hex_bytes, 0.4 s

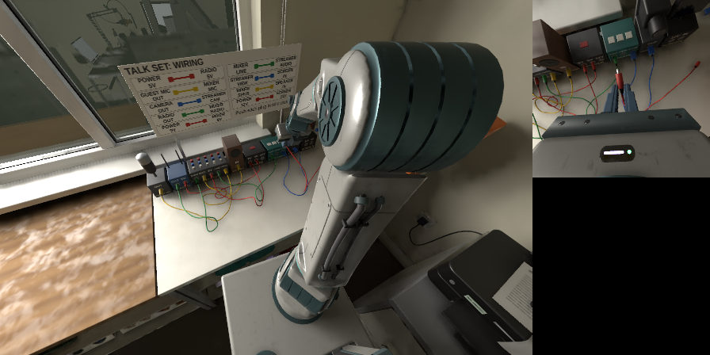R 79 434 556, -12 88 45, 97 0 26, 10. Base. Camera 639, 0 75 66, 100 0 0

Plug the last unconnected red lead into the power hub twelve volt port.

7F7601CC88AE78B6B2FED800800800
